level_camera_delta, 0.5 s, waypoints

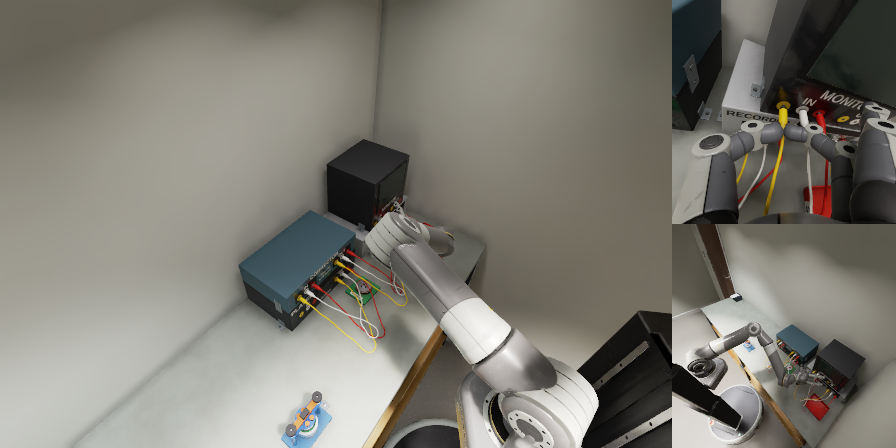R 181 883 964, -53 45 72, 64 -35 68, 0, tips 0 -13 159, 30 106 172, 0 9 161, -30 106 172. Base. Camera 1017, 0 67 75, 100 1 0

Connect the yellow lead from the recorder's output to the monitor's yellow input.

R479499510500499501500t500523483i500492503m500464470r500492503 B500500500
